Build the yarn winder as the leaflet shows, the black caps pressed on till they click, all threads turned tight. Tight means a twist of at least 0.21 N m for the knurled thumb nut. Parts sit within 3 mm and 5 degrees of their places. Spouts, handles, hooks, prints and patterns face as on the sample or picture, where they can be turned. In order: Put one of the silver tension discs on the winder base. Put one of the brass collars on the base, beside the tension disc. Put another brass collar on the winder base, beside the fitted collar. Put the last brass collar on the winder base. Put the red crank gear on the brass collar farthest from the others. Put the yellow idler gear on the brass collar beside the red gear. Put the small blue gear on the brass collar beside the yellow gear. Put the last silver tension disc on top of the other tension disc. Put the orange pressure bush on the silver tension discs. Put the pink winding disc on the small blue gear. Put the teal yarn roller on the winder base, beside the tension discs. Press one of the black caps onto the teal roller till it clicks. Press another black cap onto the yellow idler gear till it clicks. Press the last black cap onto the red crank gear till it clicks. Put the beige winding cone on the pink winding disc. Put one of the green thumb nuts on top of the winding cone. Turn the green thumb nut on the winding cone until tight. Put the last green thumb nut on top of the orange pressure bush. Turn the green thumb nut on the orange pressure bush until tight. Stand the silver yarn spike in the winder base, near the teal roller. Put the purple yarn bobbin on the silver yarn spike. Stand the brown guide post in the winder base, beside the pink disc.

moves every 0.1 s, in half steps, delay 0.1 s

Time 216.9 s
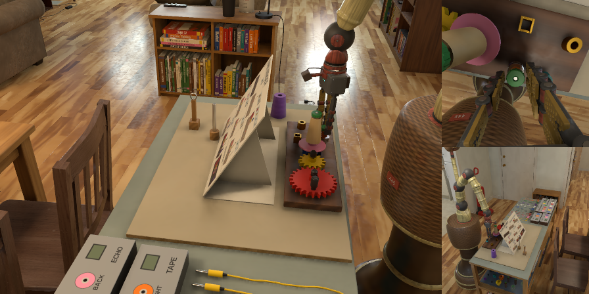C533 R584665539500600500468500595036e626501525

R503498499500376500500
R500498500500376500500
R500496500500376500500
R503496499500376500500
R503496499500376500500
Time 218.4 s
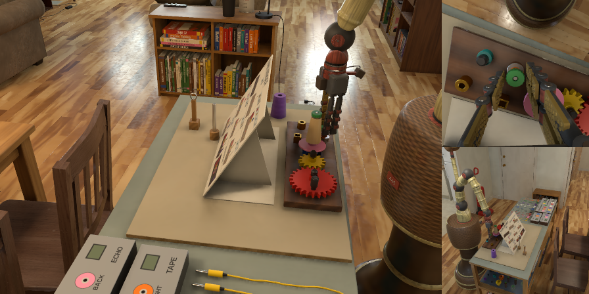C533 R584665538501600499545499411036e626502525

R503496499502376501500
R503496499500376500500
R503498499500376500500
R502498501499376502500
R502498501499384502488
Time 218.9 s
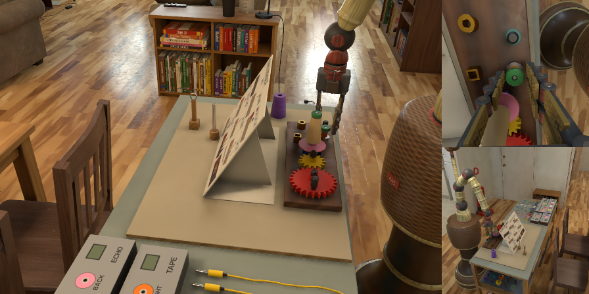C533 R584665538501600500599499488036e627502524

R503496499500426500500
R501496498500470500500
hold
hold
hold
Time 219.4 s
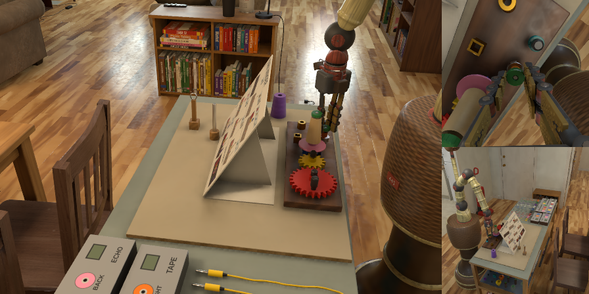C533 R584665538500600499591500542027e627502525

R504498500500508500500
R504498500500548500495
R504498500500594500500
R504498500500620500500
R504498500500624500500
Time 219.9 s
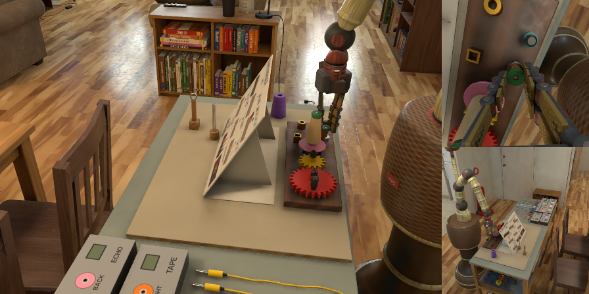C533 R584665538500600499600500501027e627501525

R504498500501624498500
R504498500499626497500
R504498500498626499500
R505498499500626500500
R504498498500626500500
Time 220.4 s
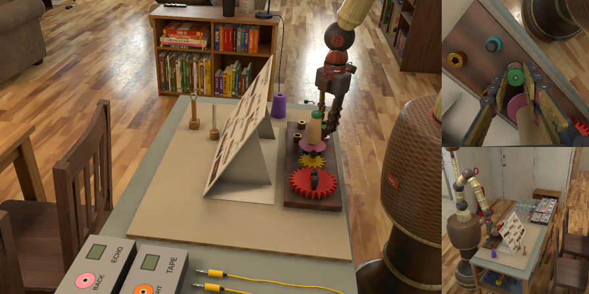C533 R584665539500600499547500412027e627502524

R504498498498624499500
R504498498498624499500
R504498498500624500500
R504498498500626500500
R504498498498626499500
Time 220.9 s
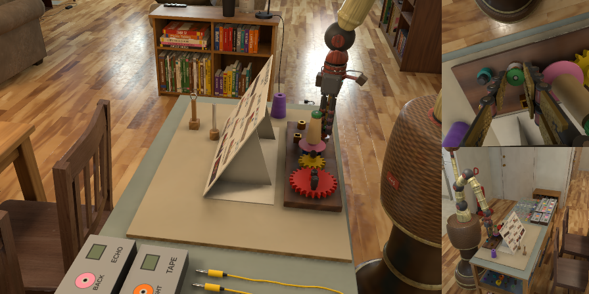C533 R584665539500600500443500418027e627502524

R504498498498624499500
R503498499500624500500
R501498498500624500500
R501498498500624500500
R501498498500624500500
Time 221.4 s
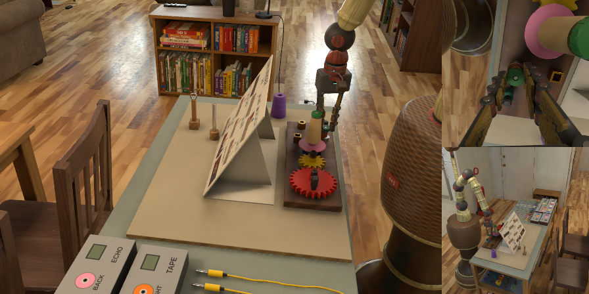C533 R584665539500600499401501513027e627502525

R501498498500624500500
R501498498500624500500
R503498499500624500500
R503498499500624500500
R502498501500616500510
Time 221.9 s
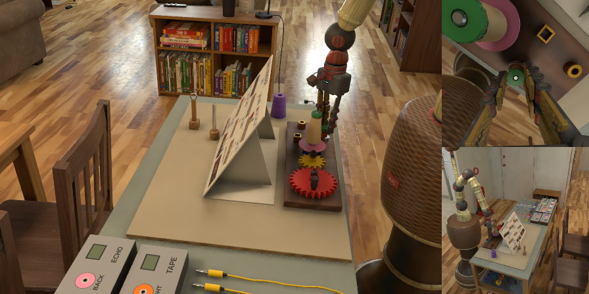C533 R584665538500600499456501590027e627502524

R502498501500576500509
hold
hold
R502498501500500500500
hold
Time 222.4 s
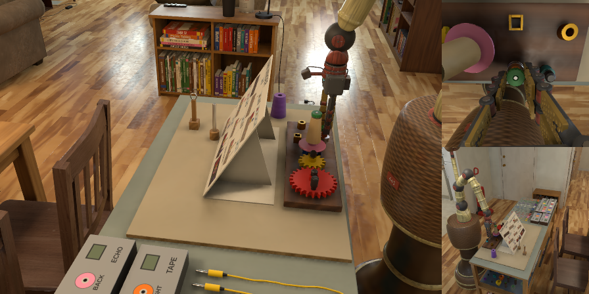C533 R584665538500600500510500600031e627502524

hold
hold
R503496499500452500500
R503496499500402500500
R501496498500378500500
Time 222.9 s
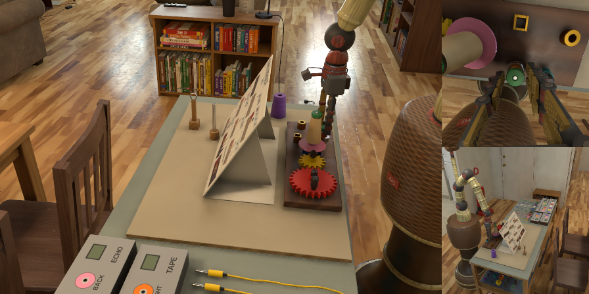C533 R584665539500600500489501599036e627502525

R501496498500376500500
R503496499500376500500
R503496499500376500500
R503498499499376502500
R502498501499376502500
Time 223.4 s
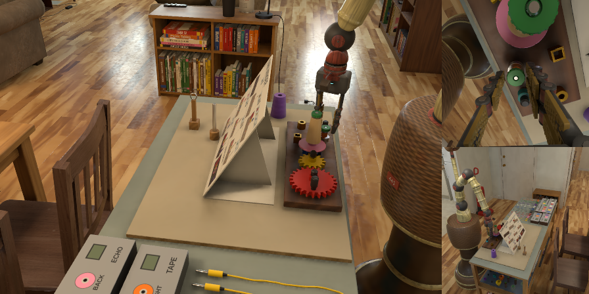C533 R584665538501600500407501536036e627502524

R502498501500376500500
R500496500500376500500
R501496498500376500500
R503496499500376500500
R503496499500376500500
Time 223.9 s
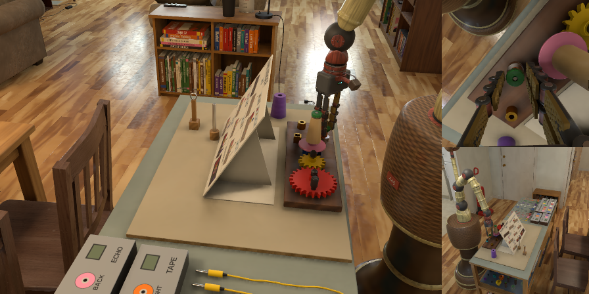C533 R584665538501600499433500426036e628502524

R502498501500376500500
R502498501499376502500
R502498501499376502500
R503496499502376501500
R501496498502376501500
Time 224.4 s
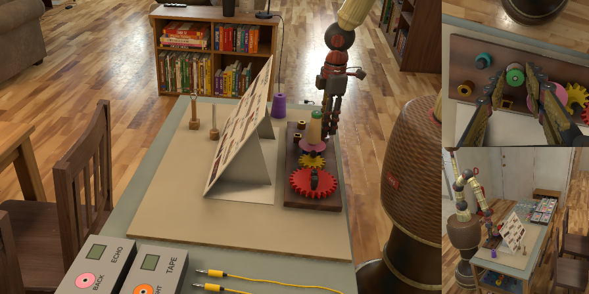C533 R584665539500600499535499406036e628502524

R501498498500376500500
R503498499500376500500
R503498499500376500500
R503496499500376500500
R503496499500376500500
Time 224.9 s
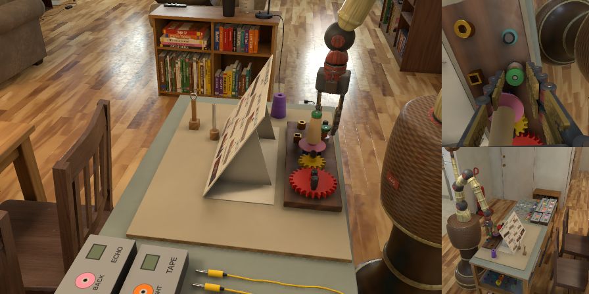C533 R584665538501600499597499477036e628502524

R503498499500384500488
R503498499499426502500
R502498501499470502500
hold
hold
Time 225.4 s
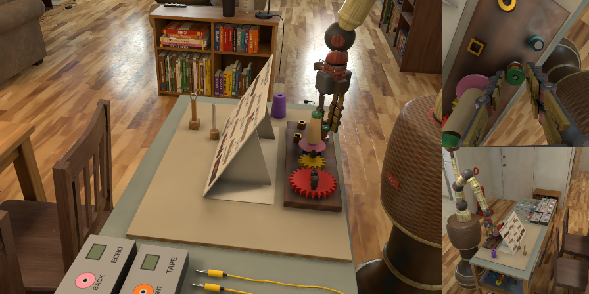C533 R584665538500600499591500542032e628502524

hold
R503496499500508500500
R503496499500548500500
R503498499500594500496
R503498499500618500500
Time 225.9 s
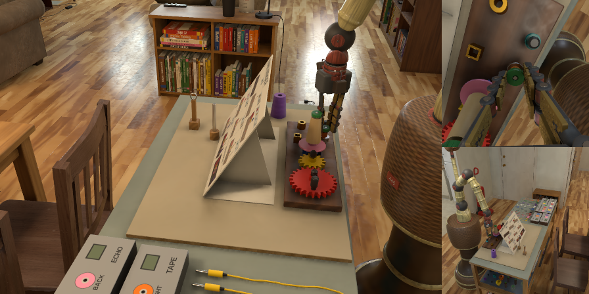C533 R584665538500600499599500511027e628502524

R503498499501624498500
R503498499501624498500
R503498499500624500500
R503498499499624502500
R503498499498624499500
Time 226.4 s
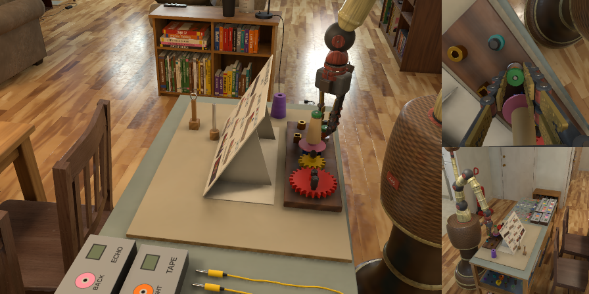C533 R584665538500600500556500417027e628502524

R503498499500624500500
R503498499500624500500
R503498499500624500500
R503498499500624500500
R503498499500624500500
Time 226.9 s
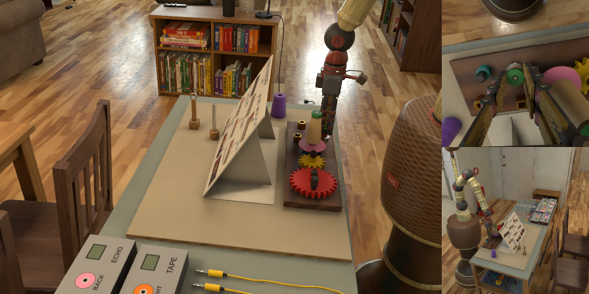C533 R584665538500600500452500412027e628502524

R503498499500624500500
R503498499500624500500e495498501
R504498498500624500500
R504498498500624500500
R504498498500624500500
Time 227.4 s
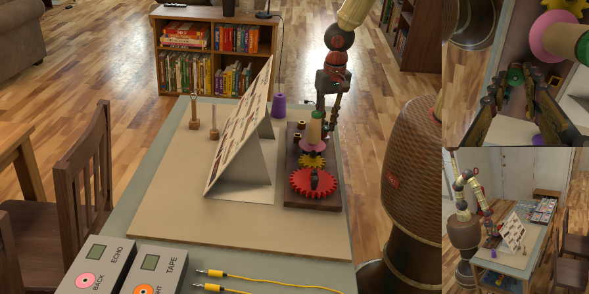C533 R584665539501600500400501502026e628502524

R504498498500624500500
R503498499500624500500
R503498499500624500500
R503498499500624500500
R503498499500624500500
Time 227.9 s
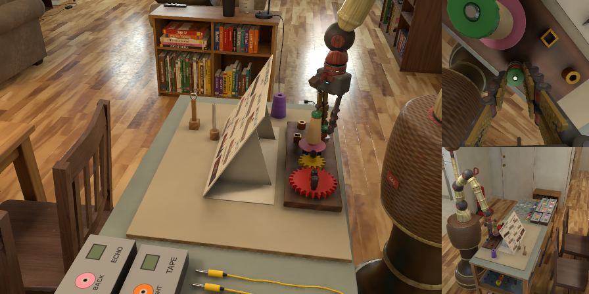C533 R584665539500600499455501590026e628502524

R503498499500616500510
R503498499500576500509
R503498499500532500500
hold
R501496498
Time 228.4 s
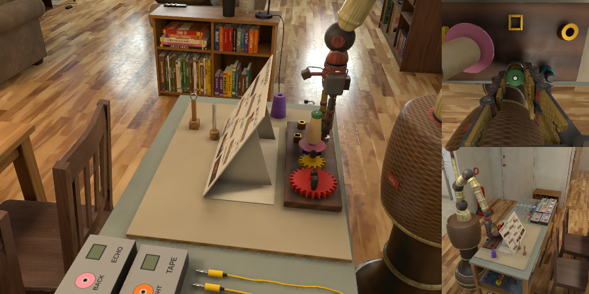C533 R584665538500600499510501599032e628502524

hold
hold
hold
R502498501500452500500
R502498501500402500500
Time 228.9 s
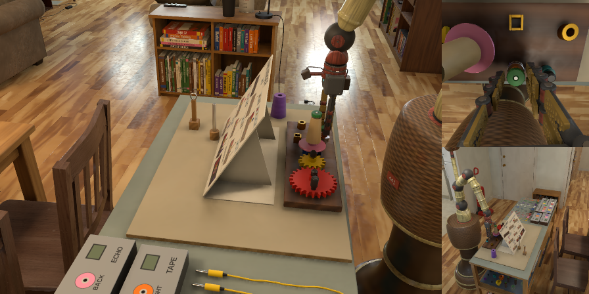C533 R584665538500600499499501600036e628502524

R502498501500378500500
R502496501500376500500
R503496499500376500500
R503498499499376502500
R503498499499376502500
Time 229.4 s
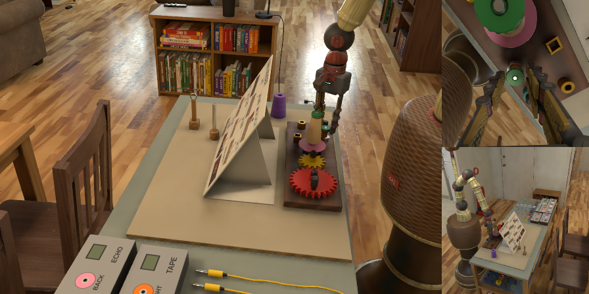C533 R584665539501600500417501555036e628502524

R502498501500376500500
R503496499500376500500
R503498499500376500500
R503498499500376500500
R502498501500376500500
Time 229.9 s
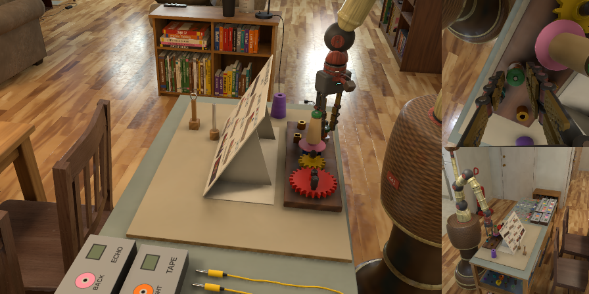C533 R584665539500600499413500451036e628503524

R501496498500376500500
R503496499499376502500
R503498499499376502500
R502498501500378500500
R500496500502376501500
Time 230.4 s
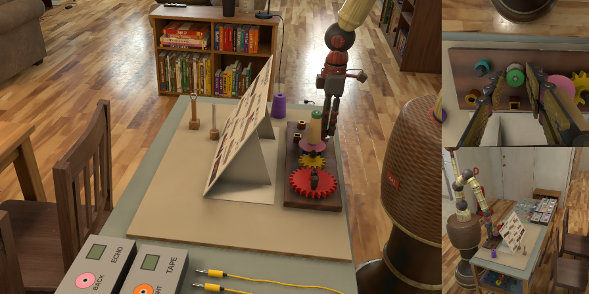C533 R584665539500600499503499400036e628503524

R501496498502376501500
R503498499500376500500
R503498499500376500500
R502496501500376500500
R503496499500376500500
